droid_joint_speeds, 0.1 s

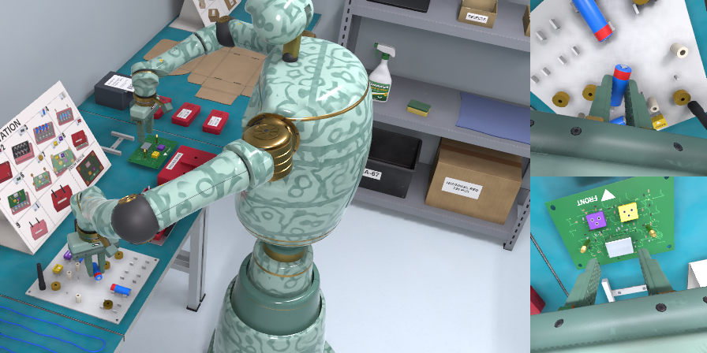R joints 80 44 -99 88 -125 83 30, 499 -259 65, 1 0 -100, 13 99 0, 48. L joints 87 52 -116 99 97 -69 19, 438 301 37, 0 0 -100, 78 62 0, 17. Torso joints 367. Base. Camera -62 1337 1226, 8 -79 -61, -98 -18 10

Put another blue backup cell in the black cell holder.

[0.00, 0.00, 0.00, 0.00, 0.00, 0.00, 0.00, 0.56, 0.08, -0.44, -0.03, 0.37, -0.12, -0.18, 1.61, 0.92, 0.000, 0.000, 0.000, 0.00]
